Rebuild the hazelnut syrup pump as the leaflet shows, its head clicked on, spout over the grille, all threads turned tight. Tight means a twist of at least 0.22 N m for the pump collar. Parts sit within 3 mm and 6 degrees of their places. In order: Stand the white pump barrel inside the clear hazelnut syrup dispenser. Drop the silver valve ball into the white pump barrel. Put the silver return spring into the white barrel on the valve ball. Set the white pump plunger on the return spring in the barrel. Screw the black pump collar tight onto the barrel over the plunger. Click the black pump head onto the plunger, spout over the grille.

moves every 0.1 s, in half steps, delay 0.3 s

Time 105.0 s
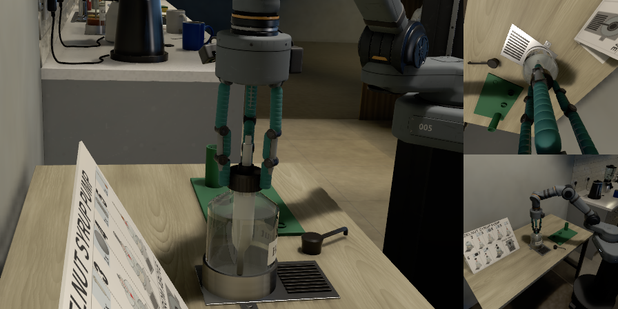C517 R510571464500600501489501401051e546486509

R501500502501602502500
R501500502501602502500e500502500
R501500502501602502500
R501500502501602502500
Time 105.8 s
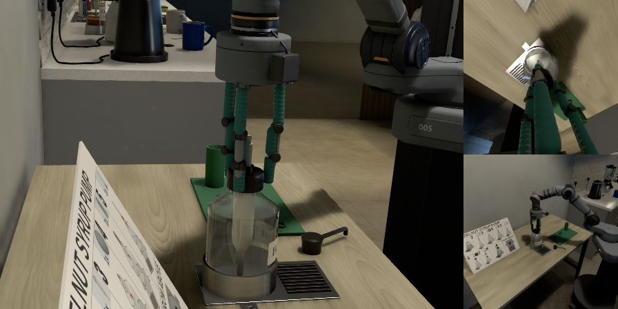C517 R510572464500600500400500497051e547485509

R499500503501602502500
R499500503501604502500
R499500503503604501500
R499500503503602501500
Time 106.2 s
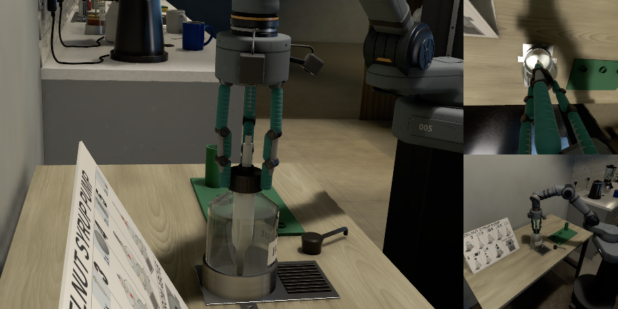C517 R510572464500600500427500568051e547484508

R499500503503602501500
R499500503503604501500
R499500503503602501500
R501500502503602501500e501500497
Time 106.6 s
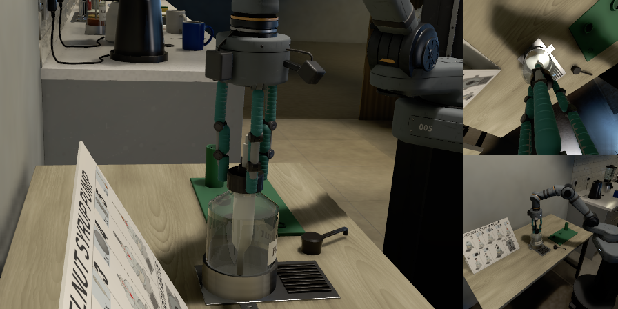C517 R510572464500600500497500600051e548483506

R501500502503602501500
R501500502503604501500
R501500502503604501500
R501500502503600501500
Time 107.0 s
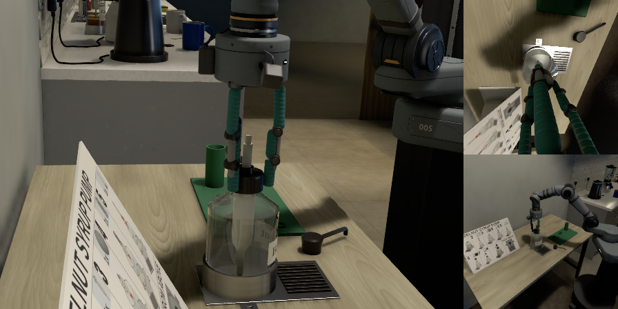C517 R510572464500600500568500573051e549483506

R501500502503590501500
R501500502503574501500
R501500502503542501500
R501500502503516501500
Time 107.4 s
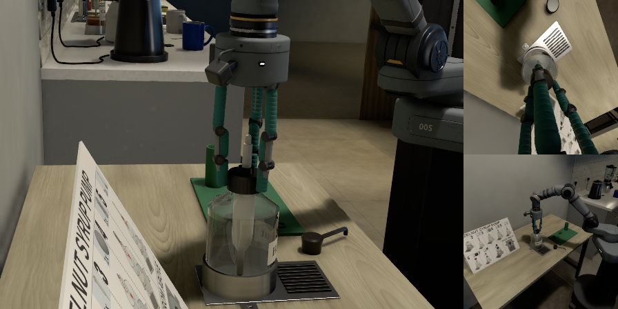C517 R510572464500600500600500505051e550482505

hold
hold
R501500502502502499513
hold
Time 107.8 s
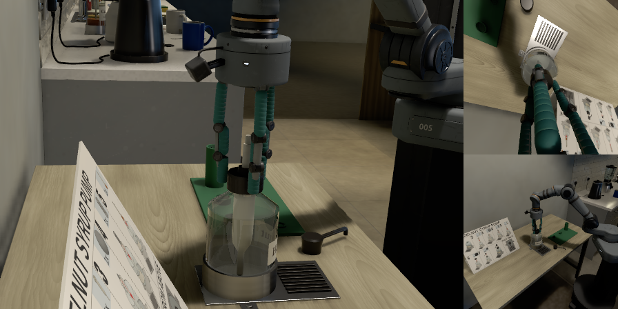C517 R510572464500600500598501480051e550482504

hold
R498500501500502500500
hold
hold
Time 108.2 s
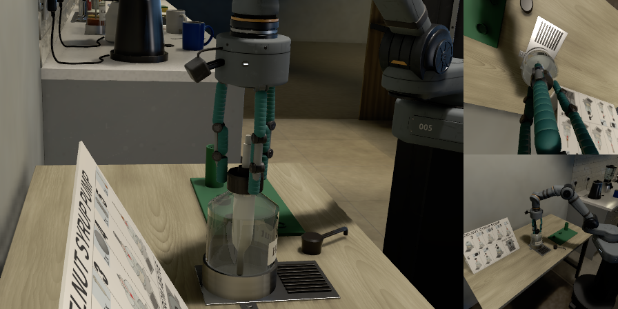C517 R511572465500600501598500479062e550483504

R500496500
R500480500
R500464500
R502454499
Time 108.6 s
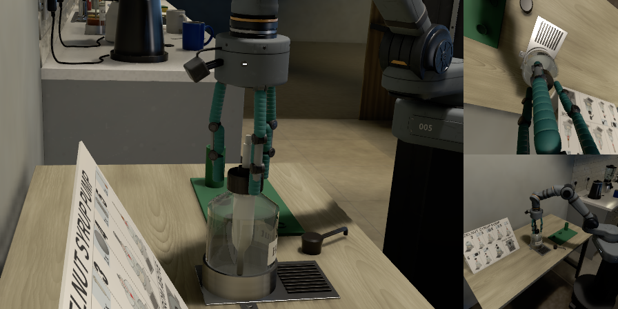C517 R510572465500600501598500478064e550483504

R503454501500498500500
R513472513500490500500
R527492528500482500500
R544508543500474500500
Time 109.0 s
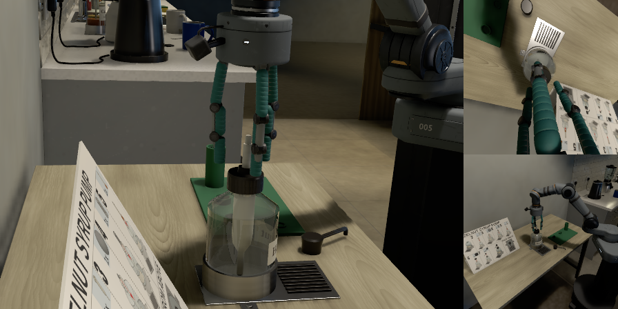C517 R511563465500600501598500479064e552481505

R554518551500468500500
R557526556502466499500
R557530556502466499488
R556536554501466497500
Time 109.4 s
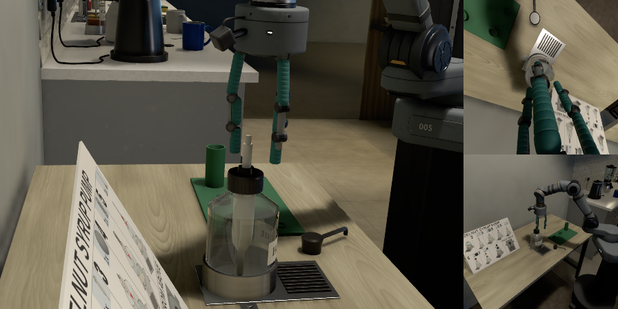C517 R519564473499600500600501497064e559473513

R553540554501466497500e519484538
R549546551502466499500e512490530
R545554545502466499500
R540564536501466497500
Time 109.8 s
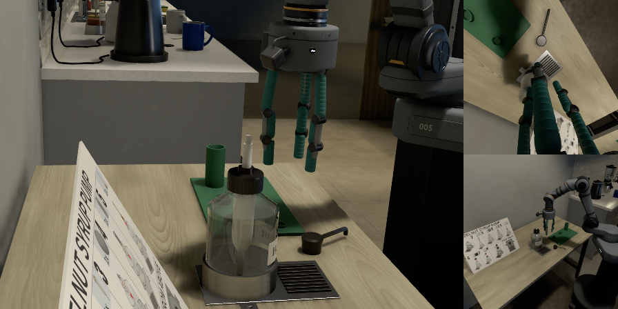C517 R531572485499600500597501524052e566468521

R531570530501466497500
R522574524500466500500
R515572516500468500500
R510556508500474500500
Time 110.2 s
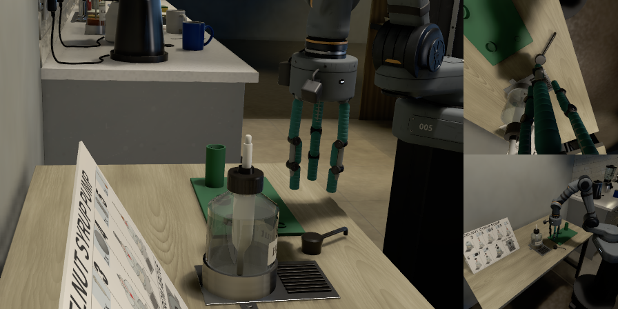C517 R540586493500600501587500549052e565468522

R502536503500482500500
R501518502
R500508500
hold
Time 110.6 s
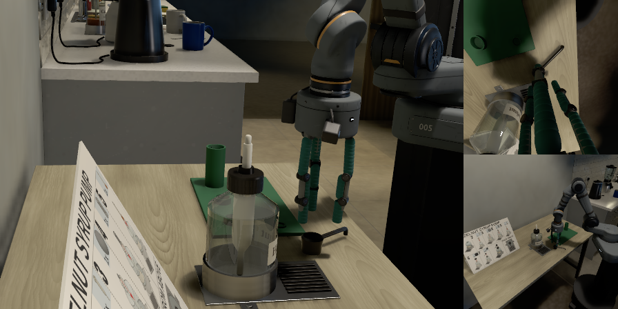C517 R542599495500600501576500565052e559472515

hold
hold
R497514502497496499500
R495530503
R495540503
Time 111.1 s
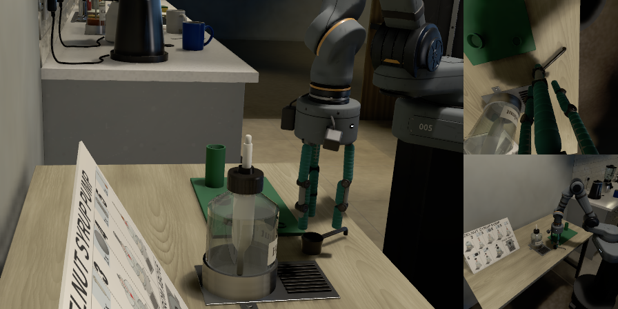C517 R542600495500600501575500566052e559473515

R497540499
R500532500
R500520500498498501500
R498510501
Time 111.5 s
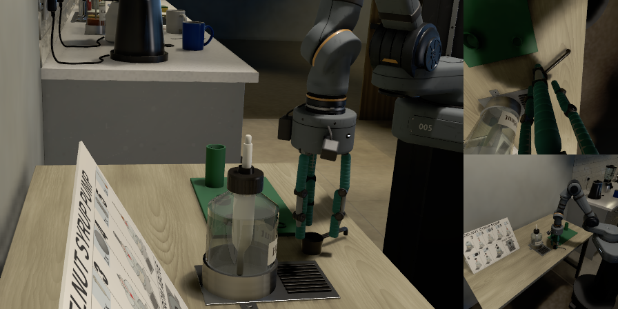C517 R541606496500600500574500567052e553478510

hold
R500500500
hold
R500500500500500500478
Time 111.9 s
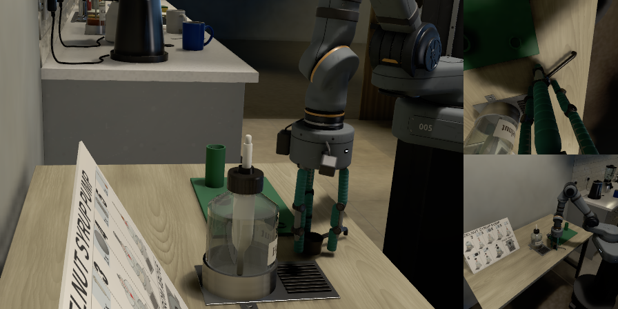C517 R541610496500600499574501568052e551480508

hold
hold
hold
hold
hold
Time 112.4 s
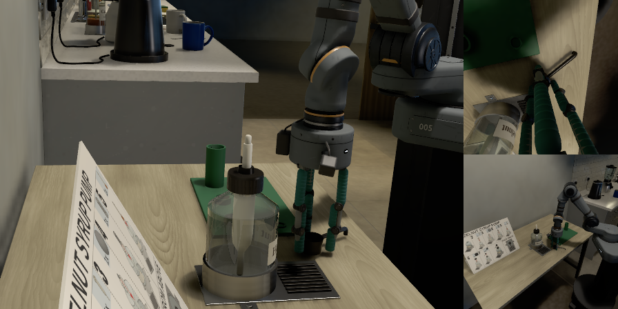C517 R541610496500600499574501568040e551480509

hold
hold
R500490500
R500470500500502500500
